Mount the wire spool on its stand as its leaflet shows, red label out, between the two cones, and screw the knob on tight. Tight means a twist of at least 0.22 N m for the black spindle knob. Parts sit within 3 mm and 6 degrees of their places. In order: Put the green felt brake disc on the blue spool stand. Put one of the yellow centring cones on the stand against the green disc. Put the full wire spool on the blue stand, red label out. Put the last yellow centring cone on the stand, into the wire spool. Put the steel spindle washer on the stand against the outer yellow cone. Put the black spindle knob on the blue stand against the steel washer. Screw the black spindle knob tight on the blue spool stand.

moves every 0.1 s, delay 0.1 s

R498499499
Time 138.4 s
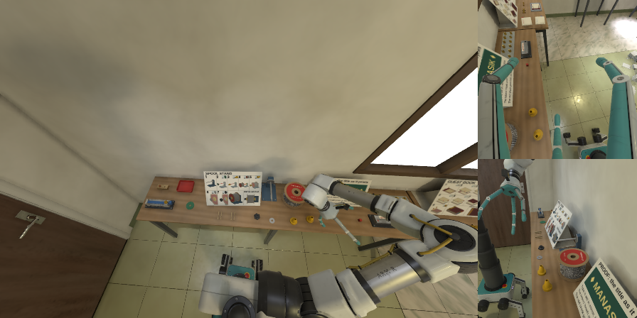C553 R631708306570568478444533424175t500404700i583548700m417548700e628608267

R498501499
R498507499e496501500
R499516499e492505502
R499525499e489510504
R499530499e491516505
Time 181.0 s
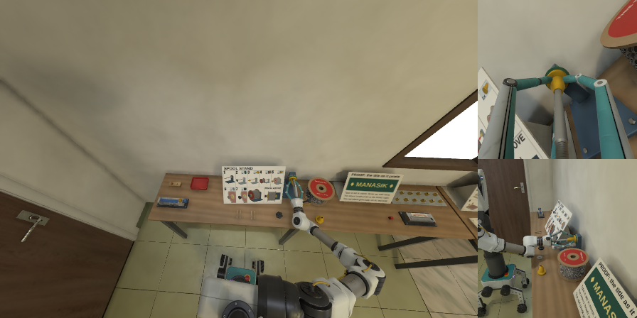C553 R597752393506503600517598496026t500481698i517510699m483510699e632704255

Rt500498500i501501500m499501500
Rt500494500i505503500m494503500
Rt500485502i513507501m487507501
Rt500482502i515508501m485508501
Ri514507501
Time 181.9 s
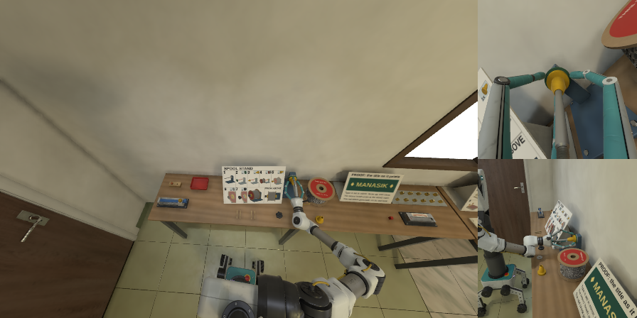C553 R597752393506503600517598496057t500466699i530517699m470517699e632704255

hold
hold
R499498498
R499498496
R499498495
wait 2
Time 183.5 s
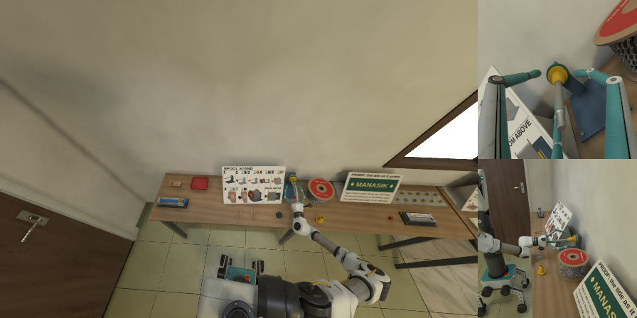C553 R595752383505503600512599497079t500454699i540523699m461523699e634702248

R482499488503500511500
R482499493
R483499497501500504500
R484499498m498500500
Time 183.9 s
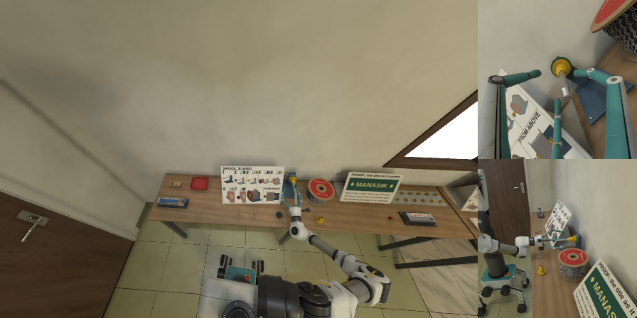C553 R590752379505500600501600500079t500454699i540523699m461523699e633704249

R485499500
R487498500
R490498499
R496498498m498501500
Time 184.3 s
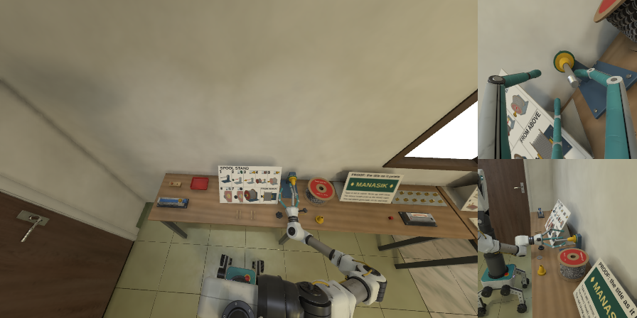C553 R586753379505500600500600500079t500454699i540523699m461523699e632706249

R502498496
R506498496
R508499496
R506499497m501500500
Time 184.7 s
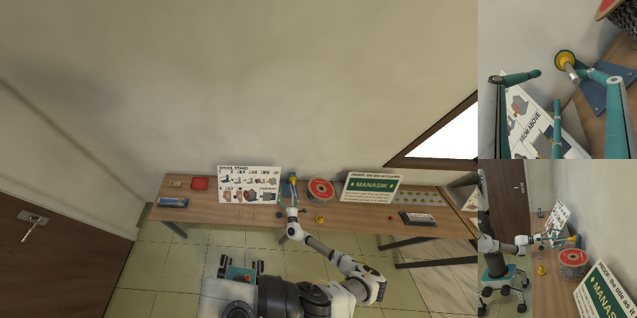C553 R587752379505500600500600500080t500454699i540523699m459524699e632705249

hold
hold
hold
hold
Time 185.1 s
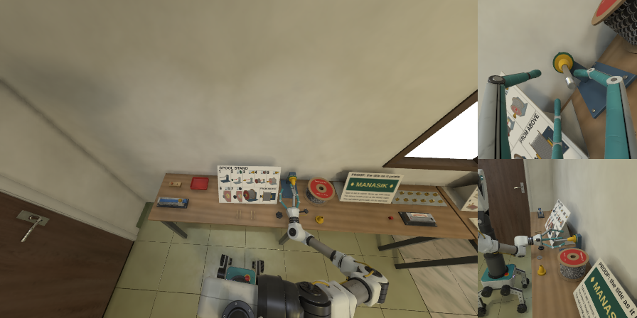C553 R588753378505500600500600500080t500454699i540523699m460524699e633705248

R500498494t500494500i505503500m495502500
R501498488t500489500i510505500m490505500
R504498477t500485500i514508500m487507500
R507499467t500484500i515508500m486508500
R509498456t500483500i515509500m485509500
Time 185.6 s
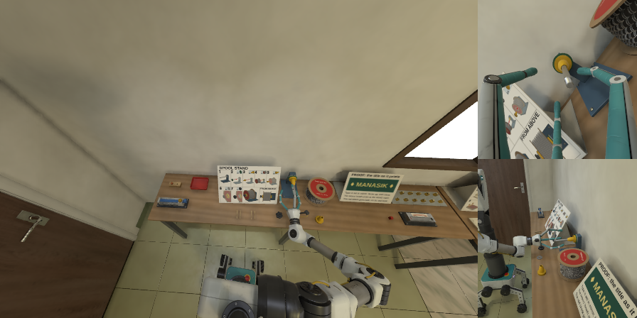C553 R589752374505500600500600500108t500440700i552530700m448530700e635702244

R512496450500501501500t500487500i511507500m488507500
R514493450499503503500
R515488455497504504500
R517481466495507507500
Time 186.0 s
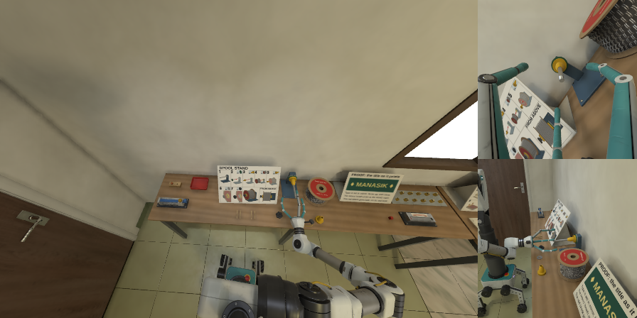C553 R594751359507501600498600499139t500424700i565538700m434538700e639695236

R517476478492509509500
R519472491490511512500
R519469500489512513500
R521469507488513514500
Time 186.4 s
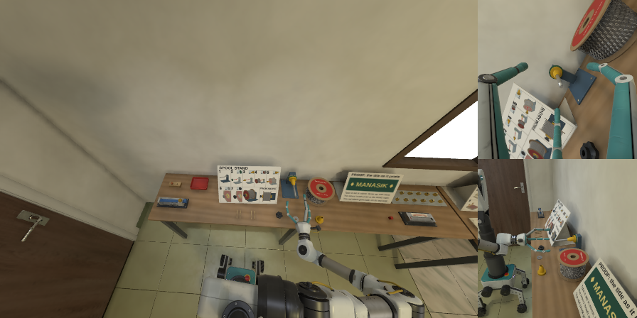C552 R600745352516512598487599490139t500424700i566538700m434538700e643684231

R522470511487513514500
R523472514486513515500
R523474516486513515500
R524477518485513515500
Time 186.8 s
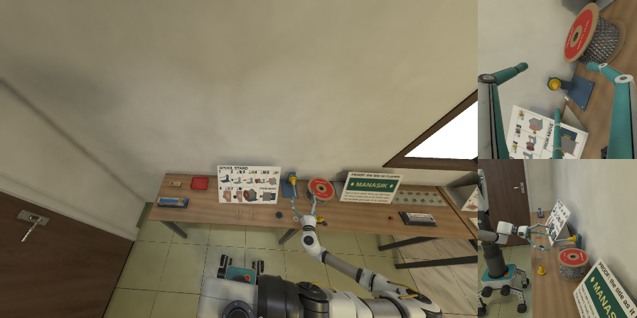C553 R609737356527529592469593479139t500424700i566538700m434538700e645676231

R524480519485513514500
R525483520485513514500
R525485521485513514500
R525488521485514515500
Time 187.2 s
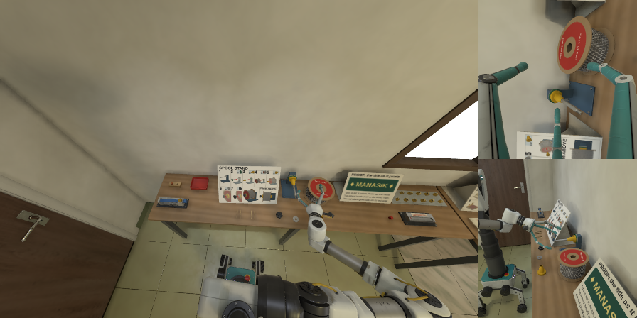C553 R618732362533548581452582471139t500424700i566538700m434538700e645673234

R525490522484513515500
R525492522484513514500e498503527
R524494522484513514500
R523495521484513514500
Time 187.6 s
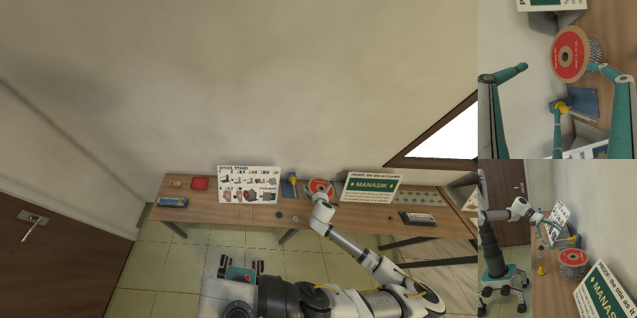C553 R627731368535566566435568466139t500424700i566538700m434538700e644675242

R522497521484513514500
R520499519484513514500
R519500519484512514500
R518501517484512515500
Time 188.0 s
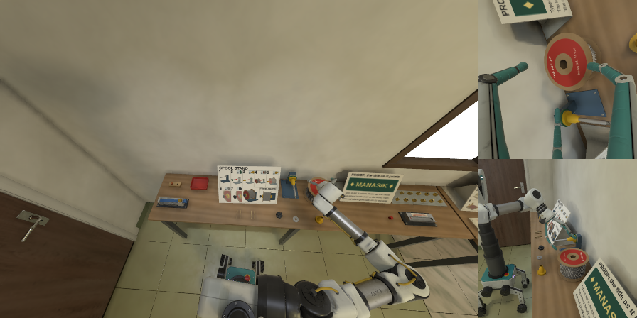C553 R635732374531582548420550466139t500424700i566538700m434538700e642678254

R517502516485512515500
R515502514485513514500
R514503513485513514500
R512504511485513514500
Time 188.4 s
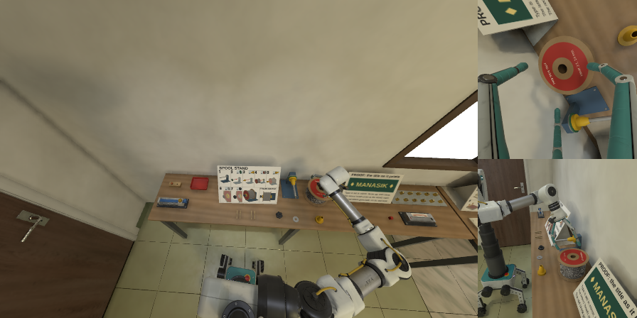C553 R640734378522593529409530471139t500424700i566538700m434538700e637679268

R511505509485512514500
R508507506486511513500
R507510505487510512500
R505512503489509510500
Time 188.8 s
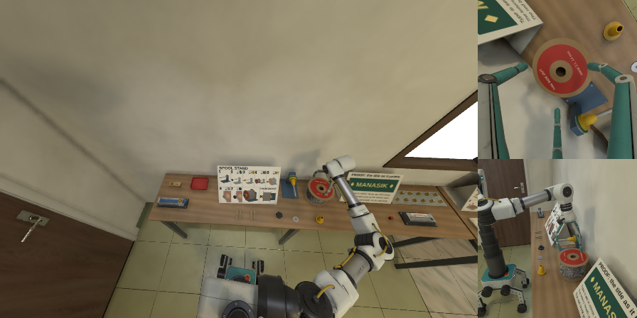C553 R643737380509599511403511480139t500424700i566538700m434538700e630679282

R503512501491507508500
R501511500494505505500
R500510499
hold
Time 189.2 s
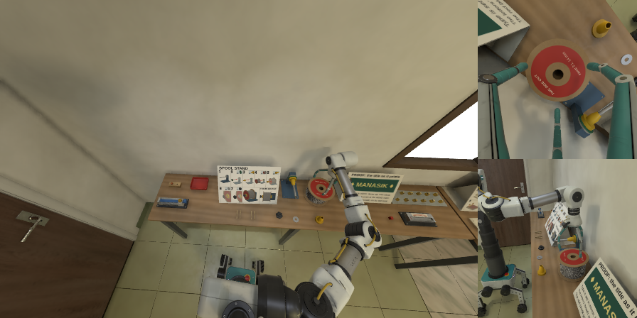C553 R644741380500600501401500487139t500424700i566538700m434538700e625678289

hold
R499500499
hold
hold
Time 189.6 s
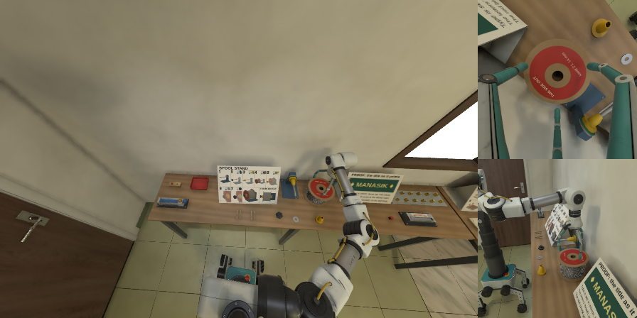C553 R644743380500600500401500488139t500424700i566538700m434538700e625679289

hold
Rt500497499i503501499m497502499
Rt500485497i513507497m487508497
Rt500468491i528516491m473516491
Rt500461486i534520485m466519485
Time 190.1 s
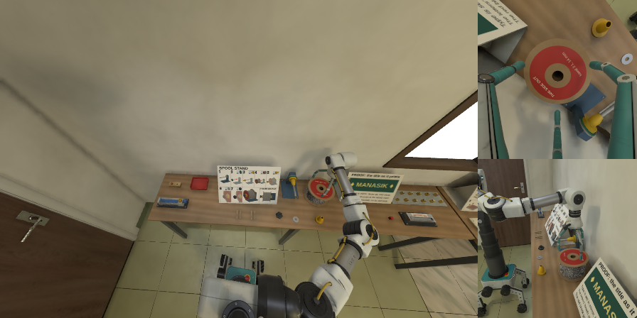C553 R644743380500600500401500488174t500406696i580546696m420547696e625679289

Rt500470487i527516486m473515486
hold
hold
Rt500498499
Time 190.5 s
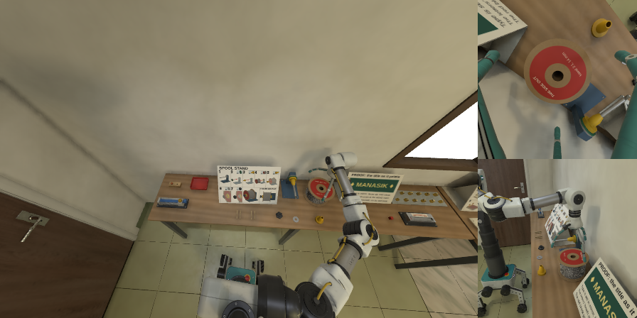C553 R644743380500600500401500488175t500376683i607562682m393562682e625679289

hold
R499500498t500507503i495497503m506497503
R499504498t500513507i490494507m511494507
R499510497500501500500t500513508i490494508m511494508
R499517497i493496505m505497504
R499523497t500503502i496497503m503498503
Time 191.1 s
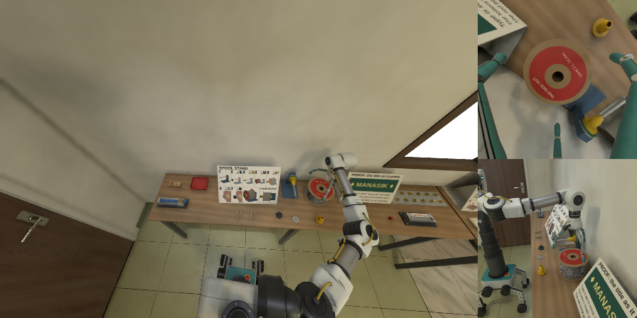C553 R644745379500600500401500488175t500389691i598557690m403556690e625680288

R499525498t500506502i491495504m507496503
R499523498500500500500t500501500i499499501m501499501
R499519498m499500500
R499514498i503502499
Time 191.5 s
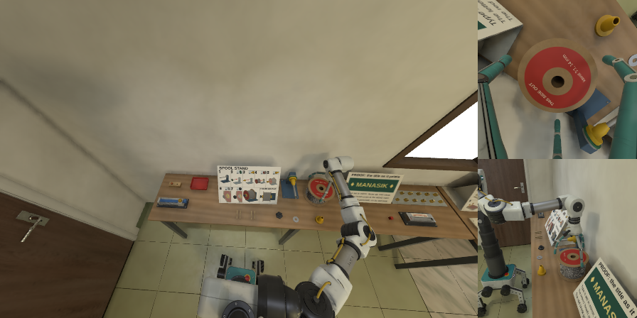C553 R644753379500600500401500488175t500393692i592553692m407554692e624683288

R498508499t500499500
R498504499
hold
hold
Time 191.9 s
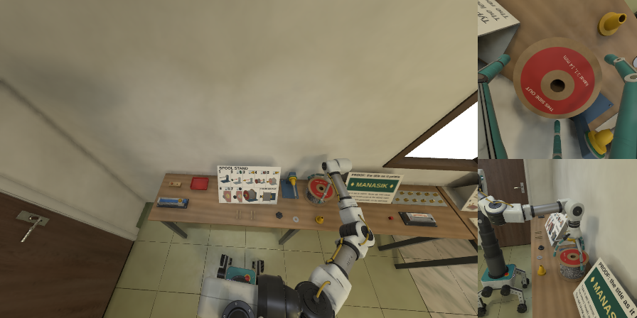C553 R645756379500600500401500488175t500391692i594555692m405554691e624684288

hold
Rt500503502i498499502m502499502
Rt500508505i493496505m507496505
Rt500512507i489494507m510494507
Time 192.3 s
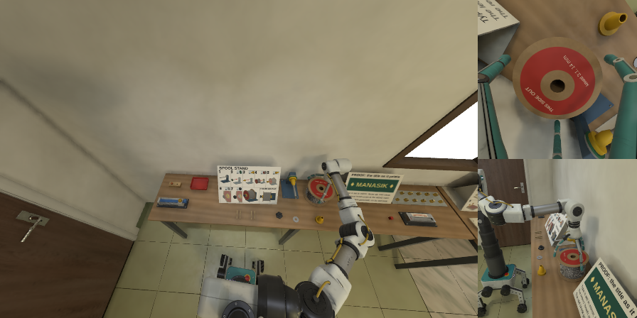C553 R644756379500600500401500488175t500395694i592553694m408553694e624684288

Rt500511505i489494506m510494506
Rt500511502i491494503m510495503
Rt500498499i491495501m509495501
Rt500507503i494496503m508496503
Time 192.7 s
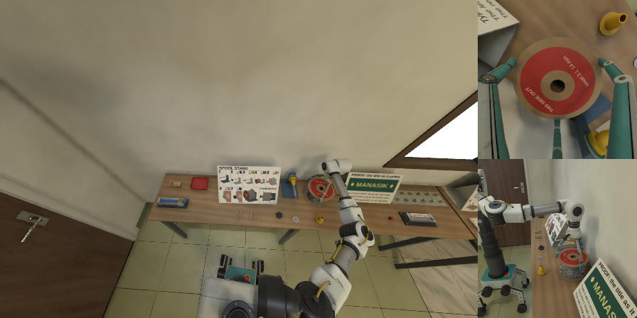C553 R644757379500600500401500488175t500404698i581547699m418547698e624684288

Rt500520506i479488507m522487507
Rt500535507i463479508m537479508
Rt500537506i457475506m543474507
Ri457474506m543472507
Rt500534506
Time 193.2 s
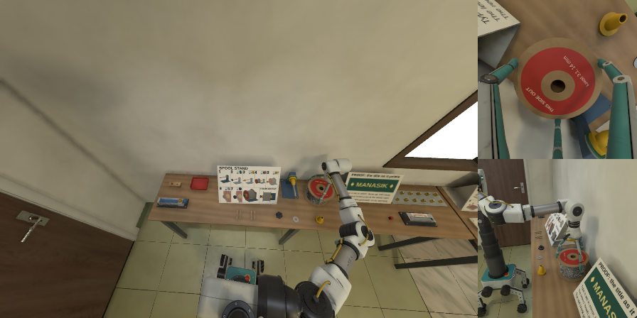C553 R645756379500600500401500489173t500407699i579546700m419547699e624684288

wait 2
R498497499
R498495499
R498491499
R498487499
R498481499501501501500i459475506m543471507
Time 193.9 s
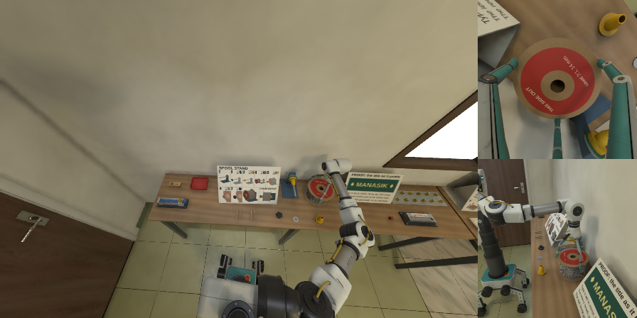C553 R644756379500600500401500488172t500407699i579546700m419547699e624684288

R498476498502502501500
R496475497505505501500
R494474496507507501500
R493479495510510501500e517499475
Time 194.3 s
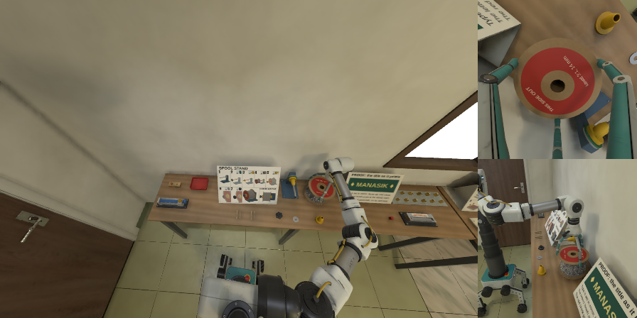C553 R643750378499600503400500493172t500407699i579546700m419547699e626683284

R492483494513513502500e520501467
R491486493515515502500e521503461
R489488491517517502500e521503456
R488487489518517502500e521501452
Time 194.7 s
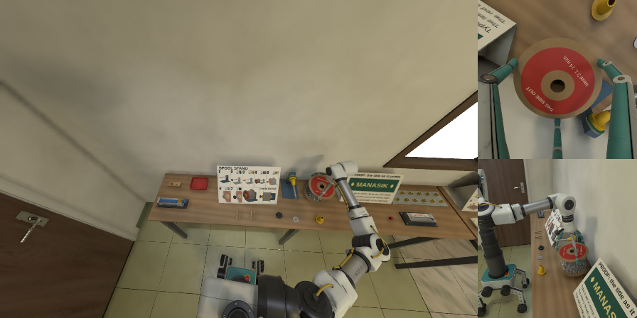C553 R641747378500598519400498508172t500407699i579546700m419547699e633683272

R488486486519517502500e520498449
R488485483519516501500e519494448
R487483480520516500500e518489446
R486481477520515499500i458476506m542470507e517482445
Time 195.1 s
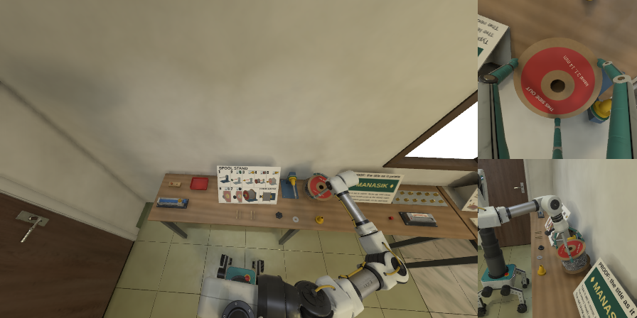C553 R638744375505592538404494526172t500407699i579546700m419547699e639682255

R485479473521514499500e516474442
R485476468522513498500e514465442
R484476463522512497500e512454441
R481475458523510496500
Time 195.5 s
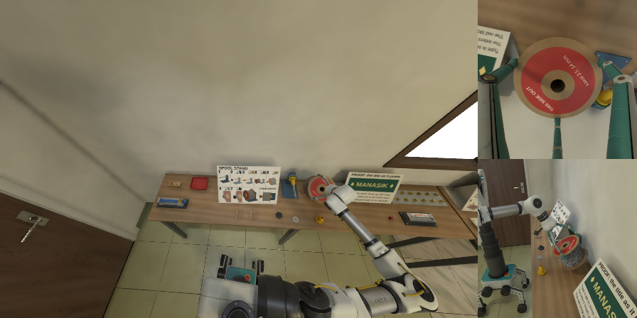C553 R636738367515581556409489540173t500407699i580546700m420547700e644673237

R478476455523507496500
R474479452523503496500
R471483451523501496500i456477507m540469507
R469490451523498496500
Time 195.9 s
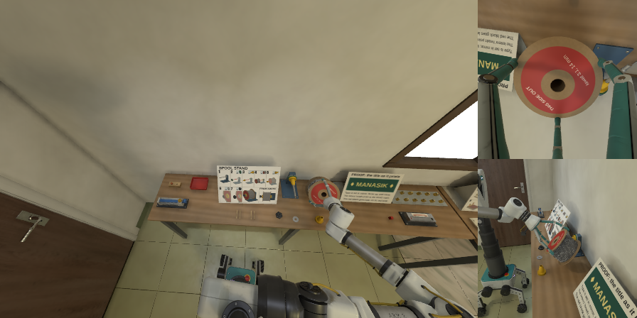C553 R631731355524564573411484544173t500407699i581546700m421547700e645652223

R467496452523496497500
R465504454523494497500i456478507m538469507
R461511456524493498500
R457520460525491499500
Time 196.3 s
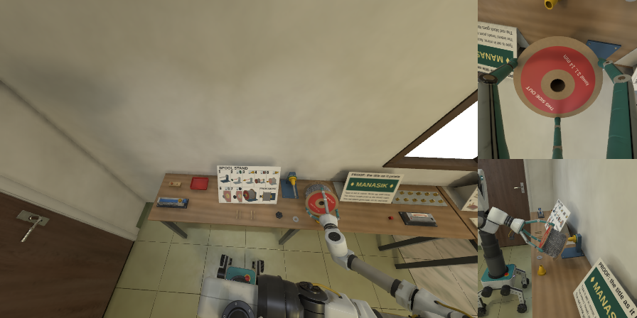C553 R621731341523544587409478536173t500406699i581546700m421546700e644646218

R453527465526490500500
R451533471525490501500
R450537475524490501500
R453537480522491502500t500536507i455478507m537470506
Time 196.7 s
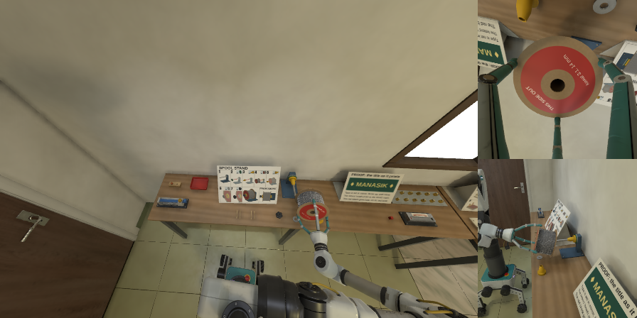C553 R607741332514521597407471520173t500406699i581546700m421546700e645663222

R458534484519492502500
R467527489515494502500
R475520492511496501500
R484512495t501537507m536469506
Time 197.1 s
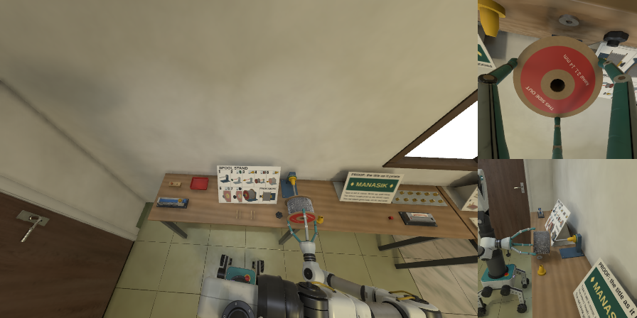C553 R595751328506504600406466507173t500406699i581546700m421546700e643681227

R491505497505499500500
hold
hold
hold
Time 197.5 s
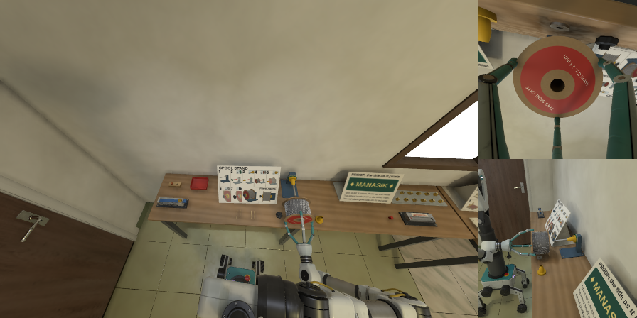C553 R593753327505502600406466506173t500406699i581546700m421546700e642685228

hold
R498496500503500500500
hold
R499495503504500500500t501537507m535470506
R499495507505500499500
R500495513506501499500
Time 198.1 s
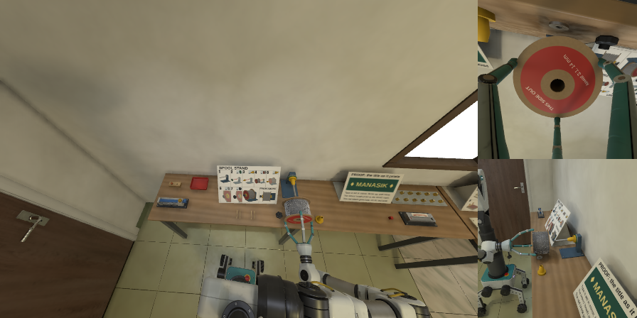C553 R593752328505500600406465505173t500406699i581546700m420545700e641686228

R500496518506501499500t501537507
R500496522t501537507e498508511
R500496524t501537507
R500496528t501537507m534470506
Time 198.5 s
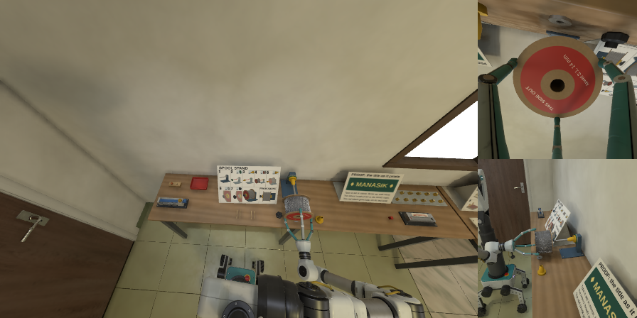C553 R593752334506496600406466504173t500406699i581546700m420545700e640689231

R501496532t502537507i455477507
R501496536t502537507
R501497538t502538507
R501497538t502538507
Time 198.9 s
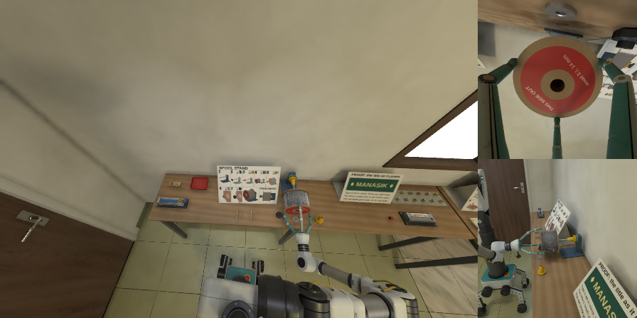C553 R594752345506496600406466504173t500406699i580546700m420545700e639692235

R501497536t502538507
R501496529t502538507
R500496521t502538507
Rt502538507
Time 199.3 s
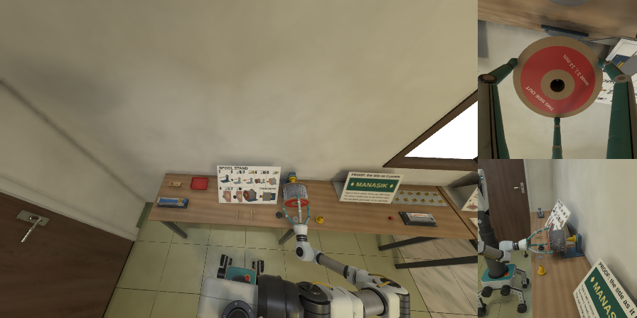C553 R595752356506496600406466504173t500406699i580546700m420545700e638695239

R499496504t502538507m534470506
Rt502538507
Rt502538507
Rt502538507m533470506
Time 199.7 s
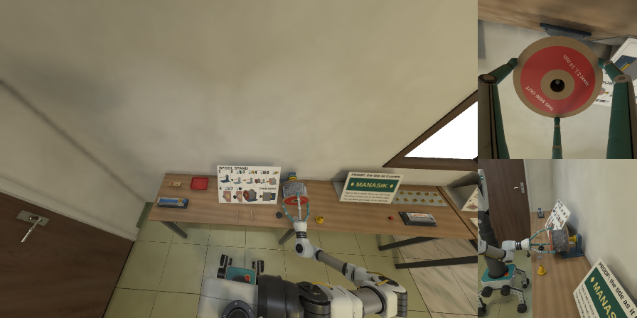C553 R595752358506496600406466505173t500406699i580546700m420545700e638695239

Rt502538507
Rt502538507
Rt502538507
Rt502538507i455476507
R498495499t502538507
Rt502538507
Rt502538507
Rt502539507
Rt502539507
Rt502539507
Rt502539507
R499496500t502539507m532471506
R499496503t502539507
R500496507t503539507
